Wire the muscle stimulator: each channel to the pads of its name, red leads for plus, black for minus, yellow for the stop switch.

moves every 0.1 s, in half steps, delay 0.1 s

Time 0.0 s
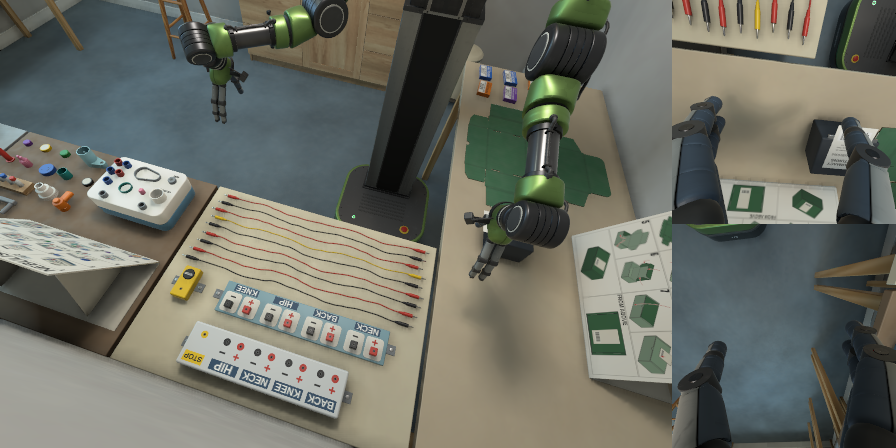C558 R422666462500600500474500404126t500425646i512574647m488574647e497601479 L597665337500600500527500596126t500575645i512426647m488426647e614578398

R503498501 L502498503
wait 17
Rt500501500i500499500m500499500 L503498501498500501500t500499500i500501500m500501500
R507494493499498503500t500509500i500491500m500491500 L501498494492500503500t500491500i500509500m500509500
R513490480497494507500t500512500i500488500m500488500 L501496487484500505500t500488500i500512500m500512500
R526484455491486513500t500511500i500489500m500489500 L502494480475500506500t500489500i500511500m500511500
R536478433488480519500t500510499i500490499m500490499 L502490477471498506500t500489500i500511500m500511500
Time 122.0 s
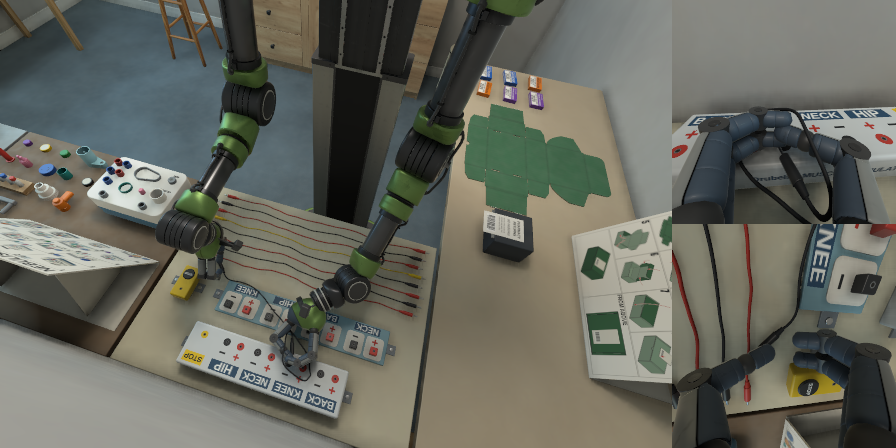C558 R430695332499598479492479403017t500483629i512517630m488516631e454620407 L481685271464511407408509537000t500500622i512498626m488498627e553619369

L504528507i500512493
L501498502502500499500t500488491i500512493m500513493
hold
Lt500488490i500512492
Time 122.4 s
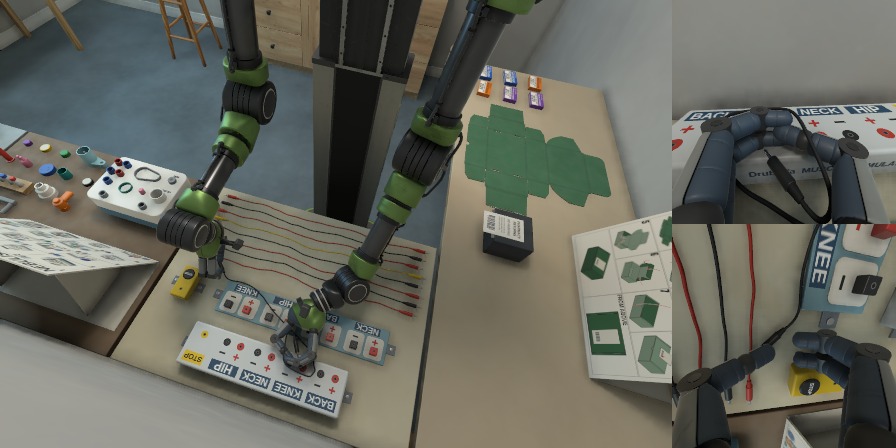C558 R430695333499598479492479403017t500483629i512517630m488516631e454620407 L481687272463510407408509537000t500499624i512499627m488498628e550618366

Lt500487490i500512492m500514491
hold
hold
R501496502 L500496500i500513492
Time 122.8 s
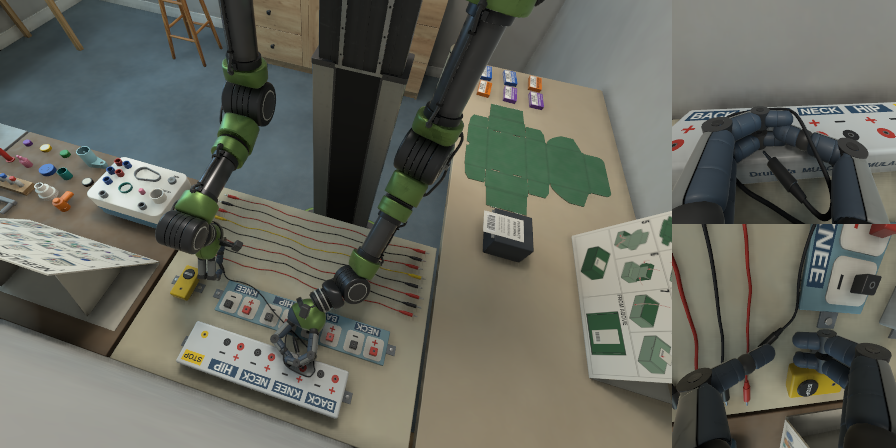C558 R430695332499598479492479403017t500483629i512517630m488516631e454620407 L481687272464511408408509537000t500499624i512500627m488498628e552618368

R501488502e500488500 L500488500e496486493
R501480502e500480500 L502480499t500488491i500512493m500513492e497478495
R501478502e499478498 L501478502t500490494i500509495m500510494e496476493
Lt500493497i500507497m500508496
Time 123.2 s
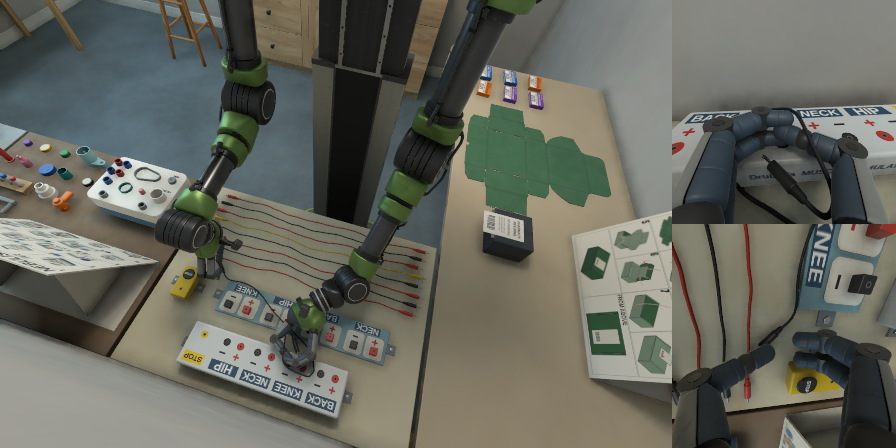C558 R430694332499598479492479403017t500483629i512517630m488516631e454618407 L481686271463511408408509537000t500499624i512500628m488499628e552617367

Lt500496498i500505498m500506497
L501498502t500495498
Lm500507496
hold
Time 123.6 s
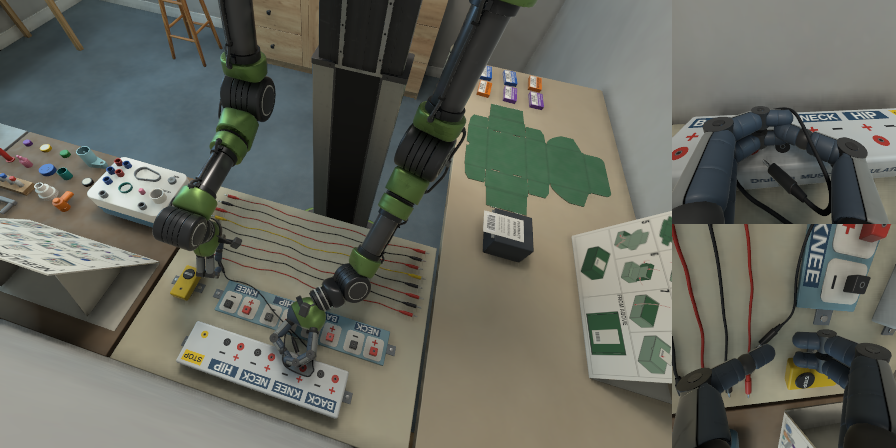C558 R430692332499598479492479403017t500483629i512517630m488516631e454617407 L481684271463510407408509537000t500499626i512500629m488498630e551615367

Li500506496
hold
R502502503502506499500 Lt500494496
R502504503503520498500
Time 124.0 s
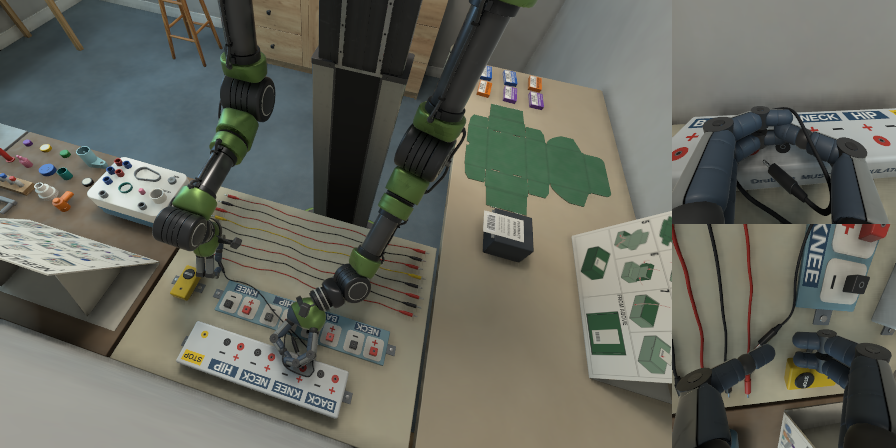C558 R430692332499598479492479403017t500483629i512517630m488516631e454617407 L481684271463510407408509537000t500499626i512500630m488498630e551615367

R502508503507532496500
R502508503508540495500
R502510503508542495500
R502510503508544495500
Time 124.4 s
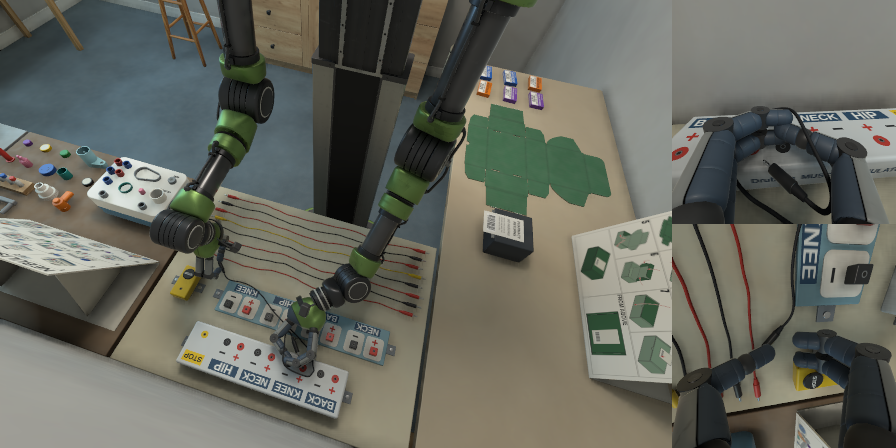C558 R430693332498598482480482404017t500483629i512517630m488516631e453617405 L481684271463510407408509537000t500499626i512500630m488498630e551615367

R503510505508544495500
R503510505508544495500
R503510505508542495500
R505510504508542495500
